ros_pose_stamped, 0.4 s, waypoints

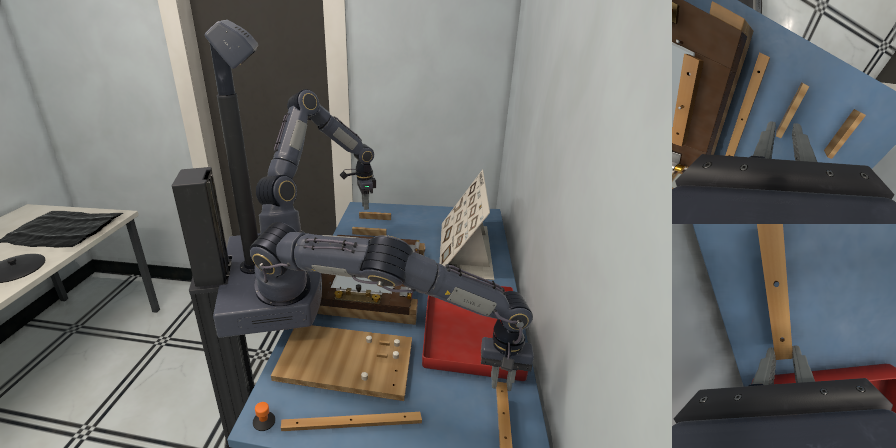R 580 -472 52, 1 0 -100, -92 39 0, 23. L 412 439 153, 1 0 -100, 1 100 0, 24. Base. Camera 122 -1209 907, 9 89 -45, 99 -12 -5
right_pose: {position: {x: 0.5802, y: -0.4723, z: 0.0522}, orientation: {x: -0.552, y: 0.834, z: -0.001, w: 0.003}}
right_gripper: {position: 0.0227}
left_pose: {position: {x: 0.4122, y: 0.4386, z: 0.1525}, orientation: {x: 0.003, y: 1.000, z: 0.001, w: 0.003}}
left_gripper: {position: 0.0239}
base: {forward: 0.0000, left: 0.0000, turn_left: 0.000}

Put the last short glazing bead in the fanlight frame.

right_pose: {position: {x: 0.5640, y: -0.4401, z: 0.1322}, orientation: {x: -0.552, y: 0.834, z: 0.000, w: 0.003}}
right_gripper: {position: 0.0112}
left_pose: {position: {x: 0.4122, y: 0.4388, z: 0.1525}, orientation: {x: 0.003, y: 1.000, z: 0.001, w: 0.003}}
